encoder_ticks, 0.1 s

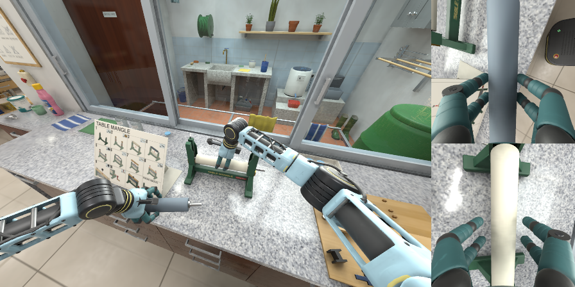R joints 68 15 -66 67 61 -81 58, 605 -39 127, 21 18 -96, 96 -22 17, 62, tips 19 -39 131, 19 39 131, -19 39 131, -19 -39 131. L joints 20 79 -38 139 58 -64 56, 396 223 121, 37 -21 -90, -92 0 -38, 41, tips 18 28 131, 19 -29 131, -19 -29 131, -19 28 131. Torso joints 840. Base. Camera 140 1 630, 76 -1 -65, -2 -100 0
2818,2214,1300,2807,2745,1126,2706,62,19,-39,131,19,39,131,-19,39,131,-19,-39,131,2270,2943,1619,3629,2703,1321,2681,41,18,28,131,19,-29,131,-19,-29,131,-19,28,131,840,0,0,2048

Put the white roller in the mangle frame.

2816,2311,1307,2970,2767,1086,2668,62,19,-40,131,19,39,131,-19,39,131,-19,-39,131,2292,2877,1604,3645,2670,1256,2698,26,19,10,126,21,-1,121,-17,-1,121,-17,0,120,841,0,0,2048
